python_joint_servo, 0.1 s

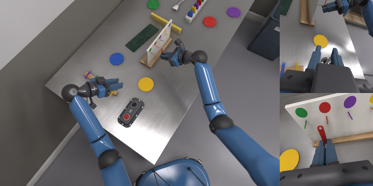R joints 2 39 71 35 -68 139, 792 -127 94, 64 51 -58, 62 -79 -1, 6. L joints 13 43 76 63 -106 -45, 671 153 172, 16 -84 -51, -89 -35 29, 28. Torso joints 590. Base. Camera 295 127 934, 36 -7 -93, -30 -95 -4
right.servo_j([0.043, 0.688, 1.238, 0.613, -1.183, 2.428])
right.gripper.move(0.006)
left.servo_j([0.223, 0.746, 1.335, 1.106, -1.846, -0.788])
left.gripper.move(0.028)
torso.move(0.590)
base.move(0.000, 0.000, 0.000)

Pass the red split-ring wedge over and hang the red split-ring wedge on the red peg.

right.servo_j([0.043, 0.725, 1.143, 0.598, -1.158, 2.396])
right.gripper.move(0.000)
